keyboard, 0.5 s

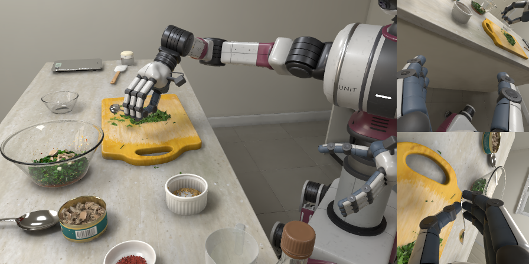R -154 365 833, -43 69 -59, -42 -73 -54, 0, tips 0 -11 144, 23 7 147, 0 6 147, -23 6 147. L 310 423 639, -88 45 13, -9 -43 90, 126, tips 0 76 145, 23 -74 147, 0 -74 147, -23 -74 147. Camera 473, 1 45 89, 100 -2 0

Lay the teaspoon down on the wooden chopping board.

R> d2 f49 w2 i1 q1
